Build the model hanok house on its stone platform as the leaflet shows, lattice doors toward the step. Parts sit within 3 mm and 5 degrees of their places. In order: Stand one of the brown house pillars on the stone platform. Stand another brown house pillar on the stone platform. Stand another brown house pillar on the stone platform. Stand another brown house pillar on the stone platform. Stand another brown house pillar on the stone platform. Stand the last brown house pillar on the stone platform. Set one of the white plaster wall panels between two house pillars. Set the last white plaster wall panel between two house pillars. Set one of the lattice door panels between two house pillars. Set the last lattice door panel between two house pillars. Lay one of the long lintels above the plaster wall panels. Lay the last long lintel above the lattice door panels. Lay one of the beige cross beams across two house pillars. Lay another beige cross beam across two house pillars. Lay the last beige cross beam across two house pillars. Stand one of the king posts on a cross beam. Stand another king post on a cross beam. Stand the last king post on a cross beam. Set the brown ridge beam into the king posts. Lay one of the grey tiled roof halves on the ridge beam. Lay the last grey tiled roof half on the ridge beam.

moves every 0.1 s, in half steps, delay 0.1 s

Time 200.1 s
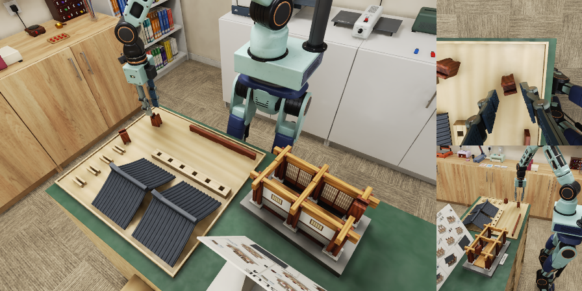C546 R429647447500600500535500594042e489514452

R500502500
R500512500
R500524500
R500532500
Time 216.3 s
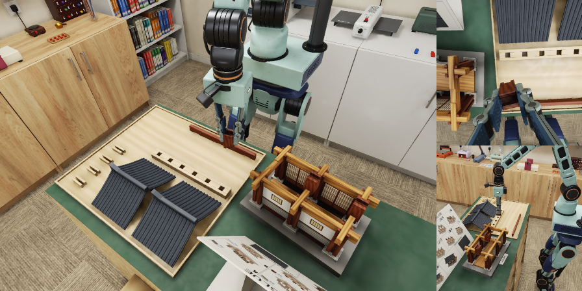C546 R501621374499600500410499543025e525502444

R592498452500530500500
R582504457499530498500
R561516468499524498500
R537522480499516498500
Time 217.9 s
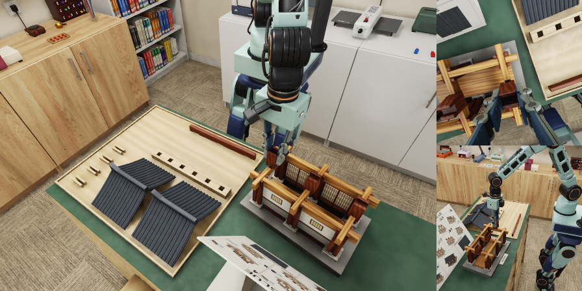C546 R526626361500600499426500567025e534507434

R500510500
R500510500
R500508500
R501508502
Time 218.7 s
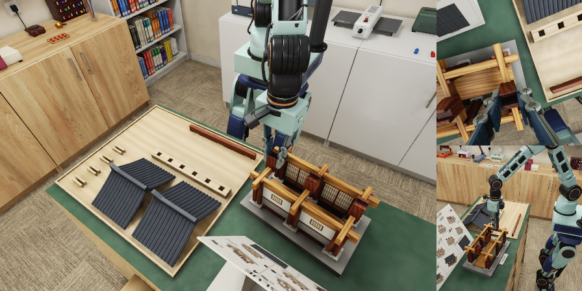C546 R526630361499600499426500567025e534508432

hold
R500502500500500500517
hold
hold
hold
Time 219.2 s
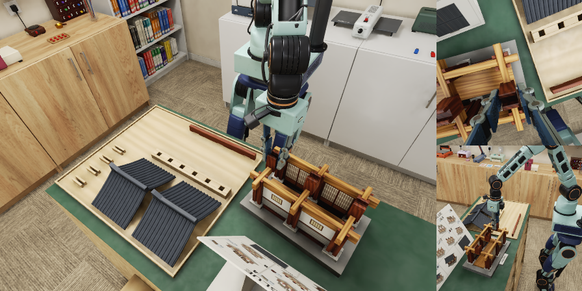C546 R526630361499600499426500567037e534508432

hold
hold
R500472500
R500446500500500500481
R498442504498504501500
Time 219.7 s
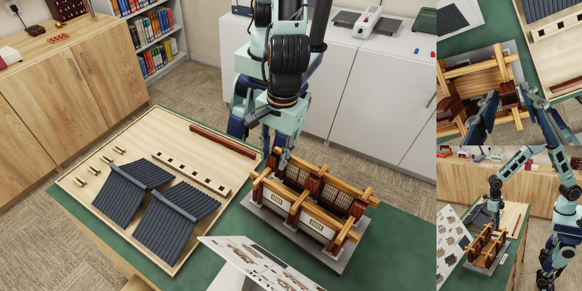C546 R526628361499600499426500567042e534507433

R494456509500508500500
R491472514500516500500
R487484522500526500500
R482496533500532500500
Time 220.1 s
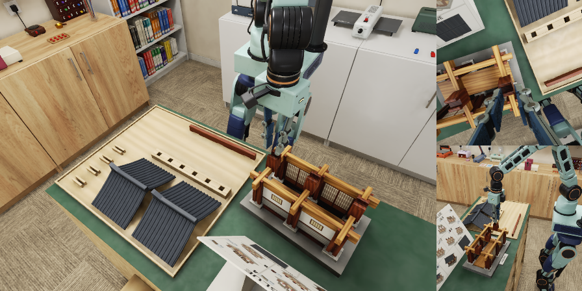C546 R525618363499600499431500572023e534503439

R477502539502536499500
R473508545502538499500
R472512546501538502500
R471518549501538502500
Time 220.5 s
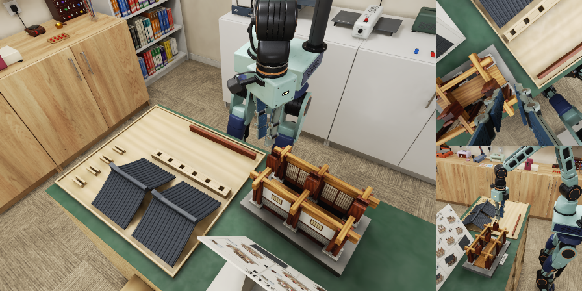C546 R521618371500600499452501588023e534501445

R471520549500538500500
R470524550500538500500
R471526551500538500500
R471530551500538500500
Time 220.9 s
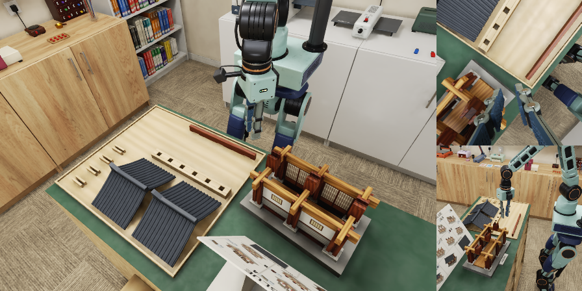C546 R514622382499600499479501598023e534499450

R469534553501538502500
R471536551503538500500
R471538551502538499500
R471540549500536500500
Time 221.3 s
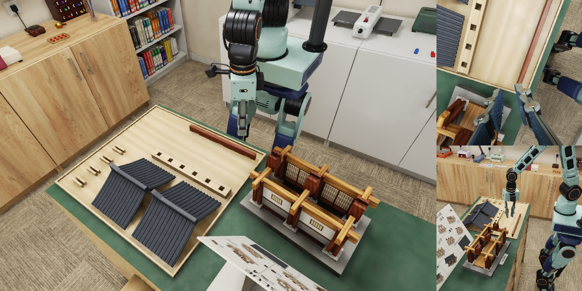C546 R508630393499600499508501600023e533498451

R471542549500538500500
R473546545500538500500
R475550543500538500500
R477552537501534502500
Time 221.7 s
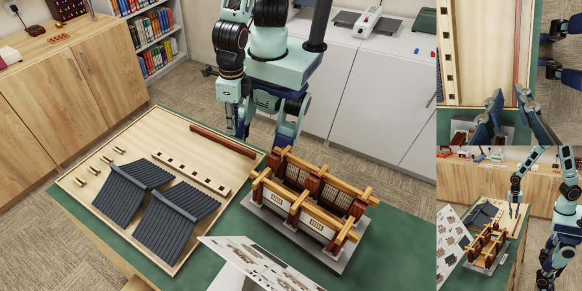C546 R501639404500600499536501593023e530499449

R481552531501532502500
R488548521500522500500
R494542512500512500500
R498526507
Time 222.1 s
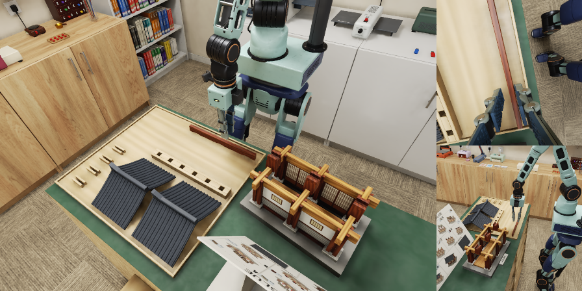C546 R497650410499600500556501583023e525503442

R501508502498502501500
hold
R500500500500500500500
R500502500
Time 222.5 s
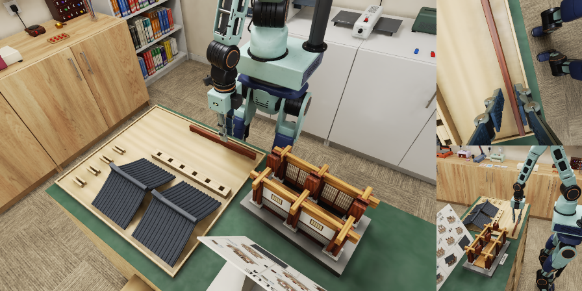C546 R497654411499600499559502581023e523505440

R502514499
R503526498
R502534496
R502534499
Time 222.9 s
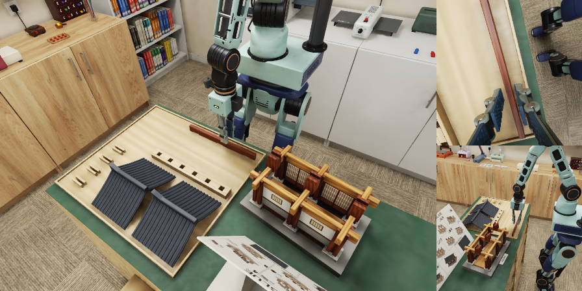C546 R497657411499600499558501581023e522506437

R500530500500500500500
R500522500
R500512500
R500504500500500500500
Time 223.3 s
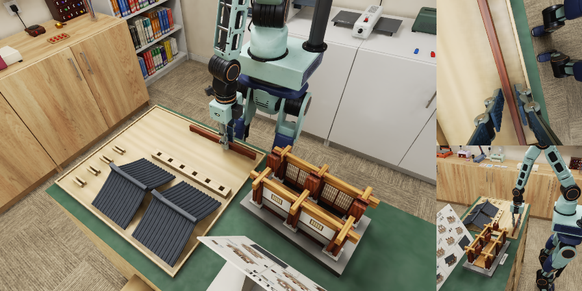C546 R497663411499600500559501581023e518511432

hold
R500500500500500500477
hold
hold
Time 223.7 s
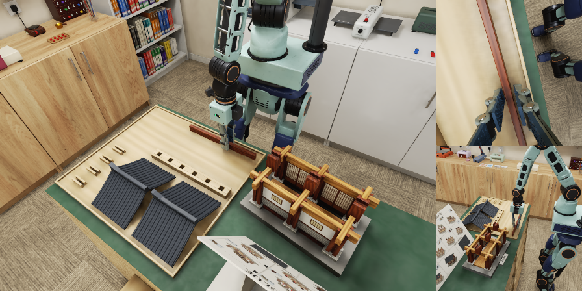C546 R497664411499600500559501581016e518511431

hold
hold
hold
hold
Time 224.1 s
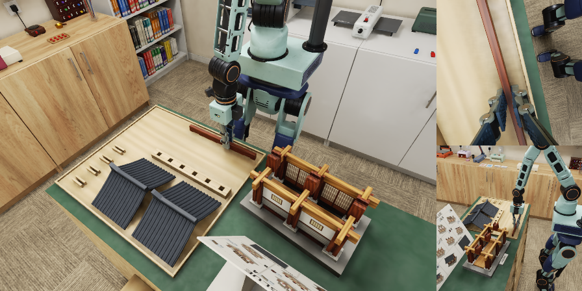C546 R497664411499600500559501581011e518511431

hold
R504476499
R510454500
R532442499
R554442495501502502500
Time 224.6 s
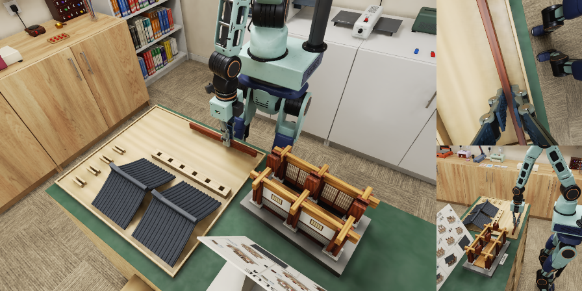C546 R498659411499600499559501581011e521508435

R572440486503504500500
R583438478502504499500
R585440467500504500500
R582444457
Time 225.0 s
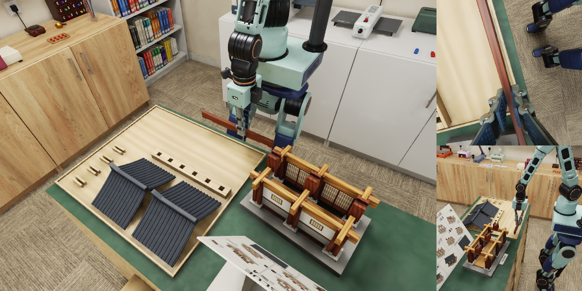C546 R513645408499600500560501580011e536500446

R580446446502502499500
R574448438502504499500
R566450428
R562454422499504498500
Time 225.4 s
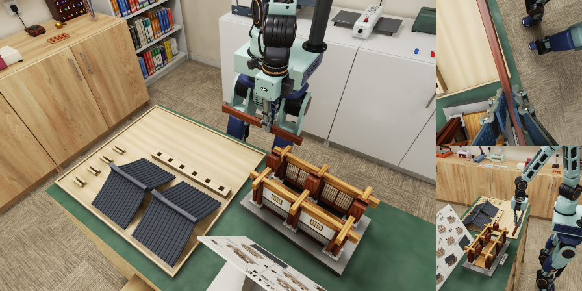C546 R531633397498600500562501578011e544497453

R556458414
R552460409499502498500
R546462404499502498500
R536468401499504498500
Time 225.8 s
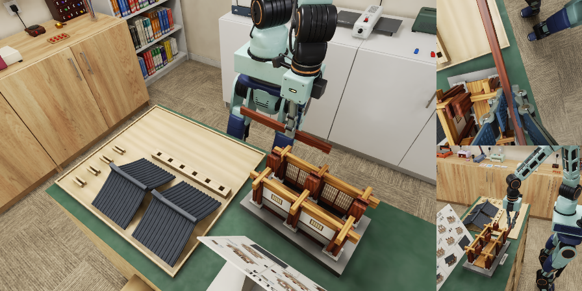C546 R543623379499600500564501577011e549500448

R528474397
R523478393497502500500
R517484393497504500500
R511492400
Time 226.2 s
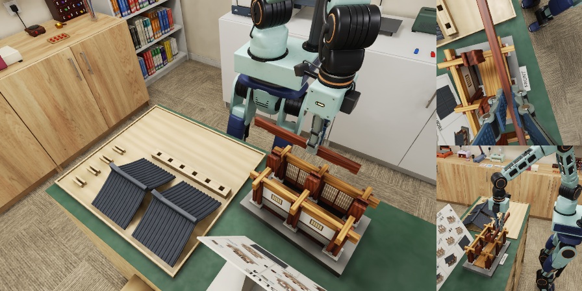C546 R550617356499600500566501575011e553507434

R503506420497502500500
R501516444497502500500
R500514473
hold
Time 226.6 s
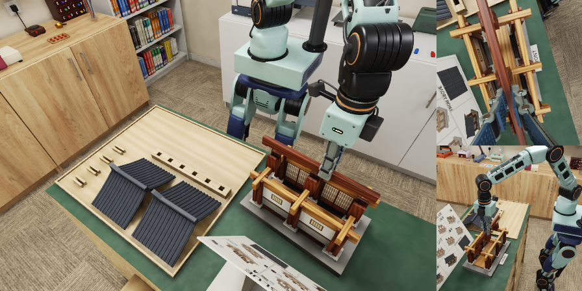C546 R552617339499600500567501574011e555517421

hold
R500498500
hold
hold
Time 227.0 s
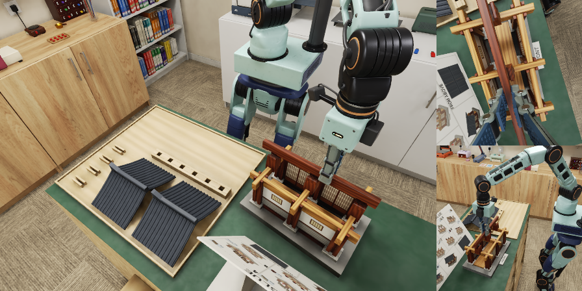C546 R552618338499600499567501574011e555518421

R503504500
R503508500
R503510500501500502500
R500510500
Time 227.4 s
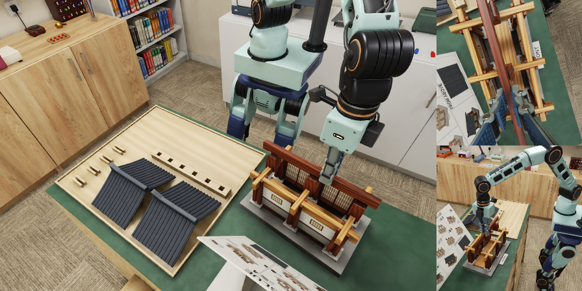C546 R552619338499600499567501574011e555518421

R500508500
R500508500
R500510500
R500510500
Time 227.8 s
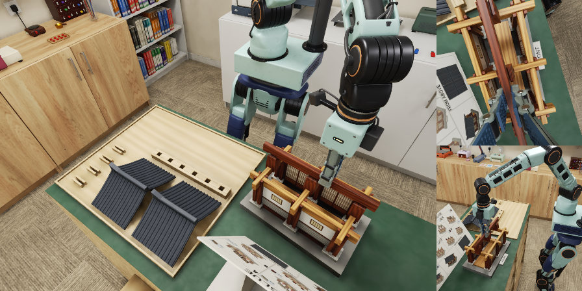C546 R552621338498600500567502574011e556519420

R500510500
R500510500
R500510500
R500508500
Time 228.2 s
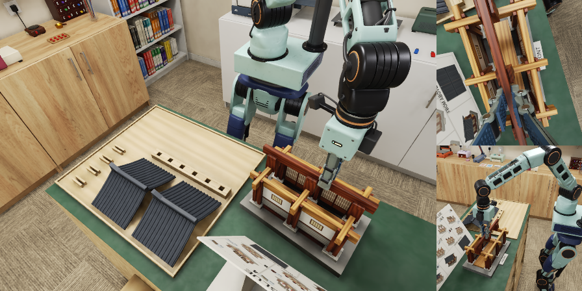C546 R552623338498600500567501574011e556520419

R498506501
hold
hold
R500500500500500500500
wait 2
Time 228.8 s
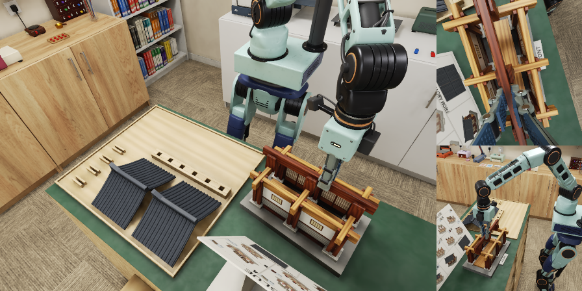C546 R552624338499600499567502574011e555520419

hold
R500500500500500500515
hold
hold
hold
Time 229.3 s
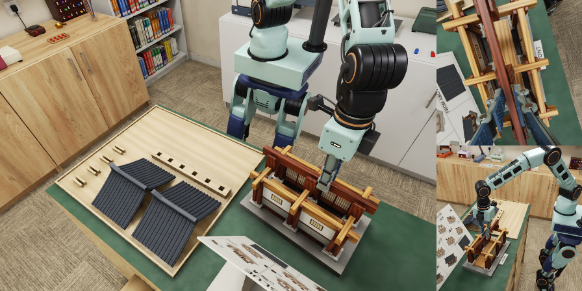C546 R552624338499600499567502574023e555520419

hold
hold
R500478500501500502500
R497458500501498502506
R493460500500492500500
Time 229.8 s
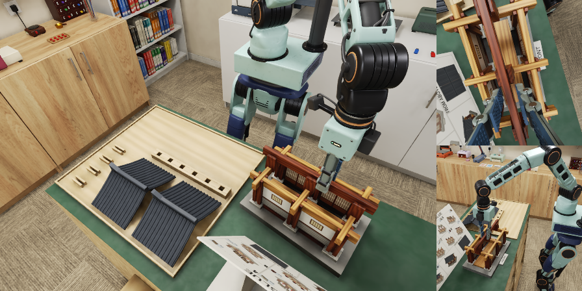C546 R552622338498600499567501574026e556519420

R486474501502484499500
R482486499502476499500
R480490500500468500500
R474492502500464500500
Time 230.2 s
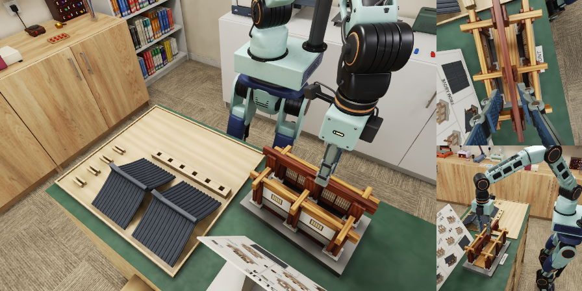C546 R550616338499600500558501581032e553517421

R471494501500462500500
R467498499500462500500
R466500501499462498500
R464500502500464500500
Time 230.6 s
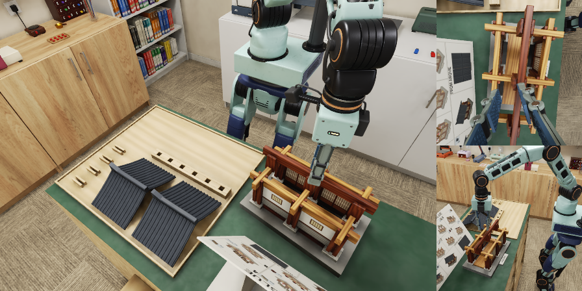C546 R544614338498600500533501594032e549516421

R462500503500464500500
R465502503502462499500
R462504503502462499500
R461504501500462500500
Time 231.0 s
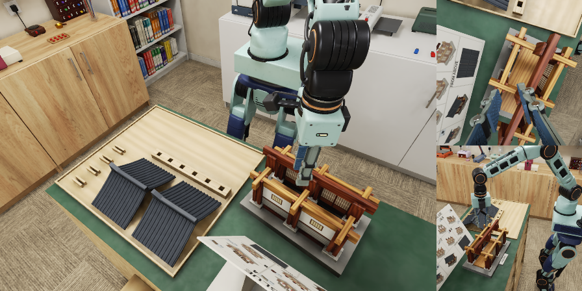C546 R536615339499600499506501600032e543516421

R460506503500464500500
R460506503500464500500
R458506501500462500500
R461506501500462500500
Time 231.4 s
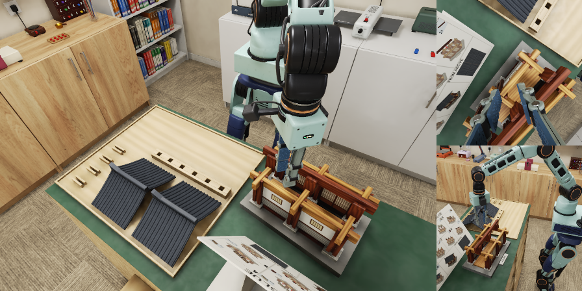C546 R527616339499600500478500597032e538516421

R460508503500462500500
R458508501500462500500
R457508502500462500500
R458508501499464498500
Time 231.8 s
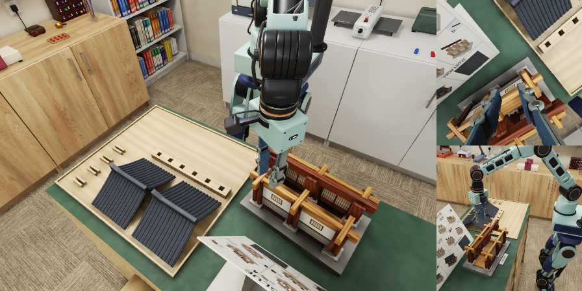C546 R518617339499600500450500587032e532517420

R458508501499464498500
R457508502500464500500
R460510503500464500500
R476506501500478500500
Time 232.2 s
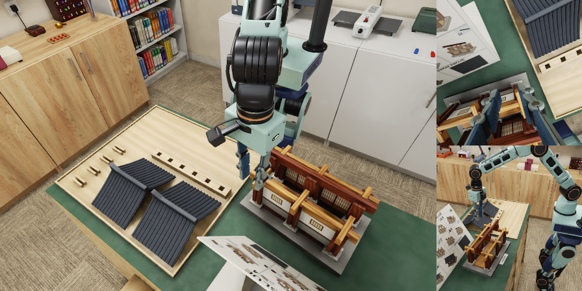C546 R509619340500600500428500570032e526518420

R493502500
hold
hold
R481504501500484500500
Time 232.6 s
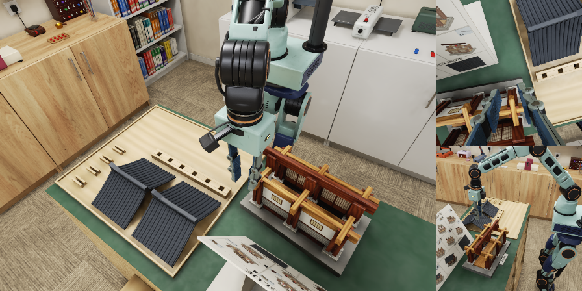C546 R506620340500600500422500562032e524519420

R464510502500468500500
R454512502500462500500
R457512502500462500500
R458512501500462500500
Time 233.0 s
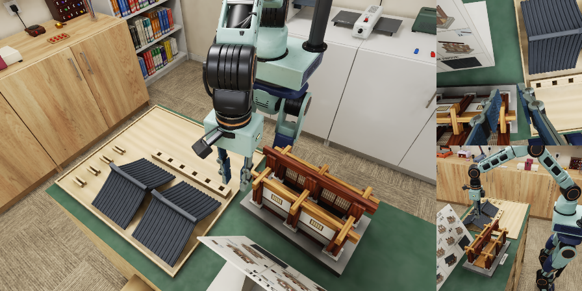C546 R499622340500600500411500546032e520520419

R458512501500462500500
R458514501498464501500
R458514504497464500500
R460514503500462500500
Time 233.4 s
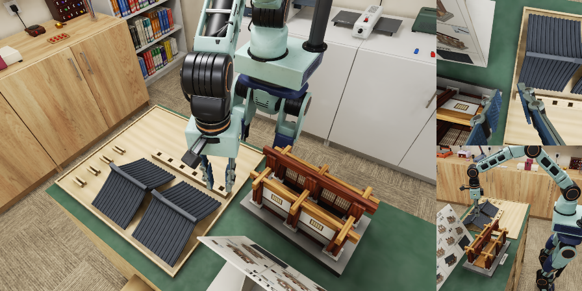C546 R490624340499600500402499519032e514523419

R460514503500462500500
R461516501500462500500
R458514501500464500500
R461514501500462500500
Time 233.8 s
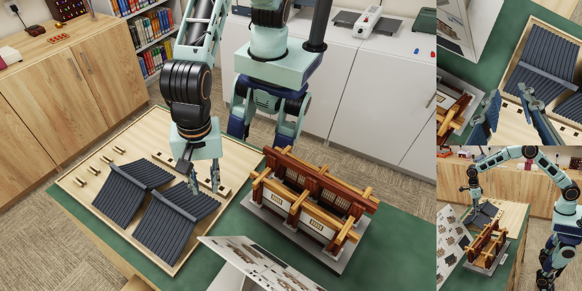C546 R481628341499600500400499491032e508526419

R461516501498462501500
R462516503498462501500
R464516502500464500500
R466518501500464500500
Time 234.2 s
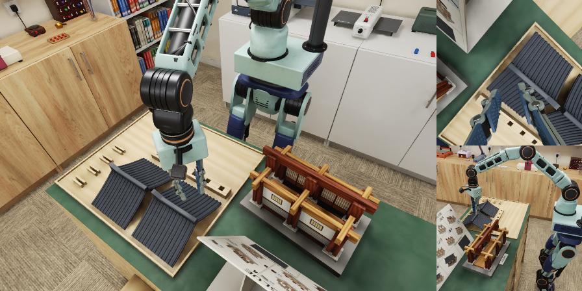C546 R473631341499600500407499462032e502530418

R466520501500462500500
R467518502498462501500
R470518503498464501500
R474520502500464500500
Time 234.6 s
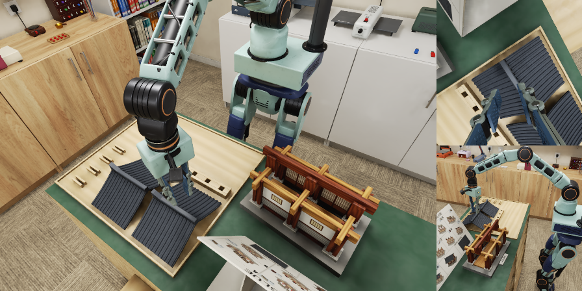C546 R465635342499600500422500438032e496535418

R478522501500466500500
R481524501500474500500
R486524501499484498500
R490516500498492501500
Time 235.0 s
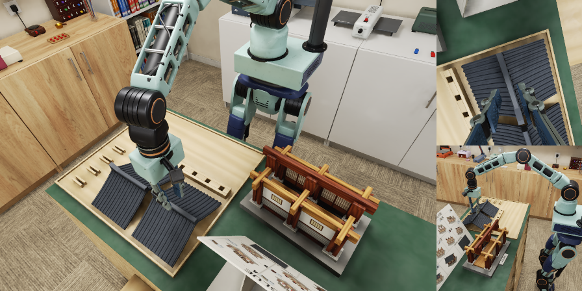C546 R460640342499600501439500421032e492540418

hold
hold
R502500499
hold
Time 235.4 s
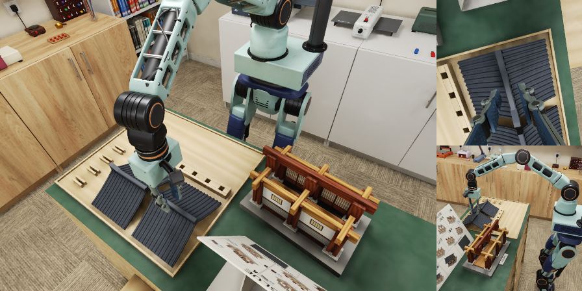C546 R459642342499600500442499419032e491541418

hold
R500510503
R501520504
R501526504
R501526504499502498500
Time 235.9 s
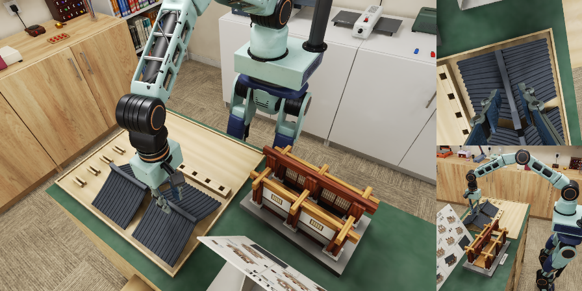C546 R459644342499600500442499419032e491541418

R501524502
R500518500
hold
hold
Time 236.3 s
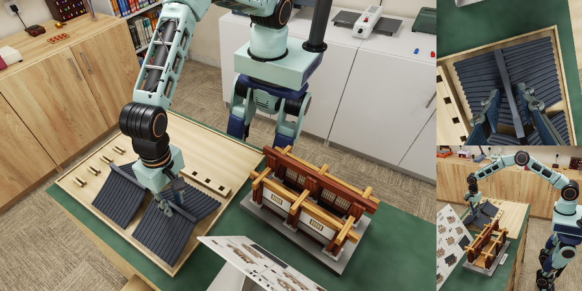C546 R459649343499600500441499419032e490543417

R500500500500500500468
hold
hold
hold
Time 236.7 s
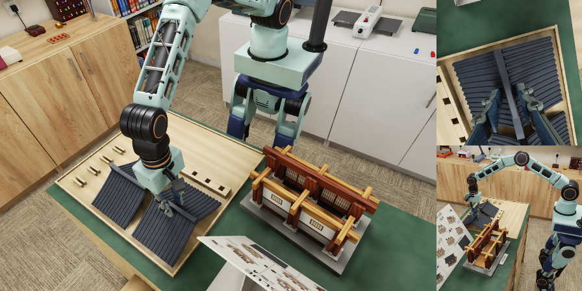C546 R459649343499600500441499419025e490543417

hold
hold
hold
hold
